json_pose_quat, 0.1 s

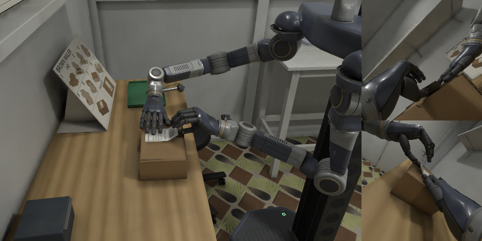R 581 -112 21, 9 41 -91, 11 90 42, 30, tips 53 104 75, 28 144 96, 4 154 101, -18 145 97, -39 123 85. L 526 -14 113, 94 -5 -34, -34 9 -94, 23, tips 16 -24 125, 21 -62 125, 4 -62 125, -13 -63 122, -27 -65 109. Base. Camera 655 849 678, -14 -84 -53, -99 16 0
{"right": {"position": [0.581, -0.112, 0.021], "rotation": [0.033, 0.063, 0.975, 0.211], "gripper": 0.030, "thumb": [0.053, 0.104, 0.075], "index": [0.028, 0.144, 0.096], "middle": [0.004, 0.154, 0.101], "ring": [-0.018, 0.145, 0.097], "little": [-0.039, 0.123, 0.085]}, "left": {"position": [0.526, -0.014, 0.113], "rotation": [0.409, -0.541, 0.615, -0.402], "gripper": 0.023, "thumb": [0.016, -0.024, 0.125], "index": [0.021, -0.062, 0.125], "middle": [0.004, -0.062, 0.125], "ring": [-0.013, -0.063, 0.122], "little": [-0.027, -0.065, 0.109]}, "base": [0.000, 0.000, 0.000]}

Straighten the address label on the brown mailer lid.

{"right": {"position": [0.580, -0.116, 0.005], "rotation": [0.025, 0.065, 0.982, 0.173], "gripper": 0.015, "thumb": [0.055, 0.104, 0.074], "index": [0.026, 0.129, 0.110], "middle": [0.004, 0.145, 0.111], "ring": [-0.018, 0.138, 0.104], "little": [-0.040, 0.122, 0.085]}, "left": {"position": [0.516, -0.014, 0.118], "rotation": [0.409, -0.540, 0.615, -0.402], "gripper": 0.010, "thumb": [0.014, -0.030, 0.124], "ring": [-0.013, -0.062, 0.122], "little": [-0.027, -0.064, 0.109]}}
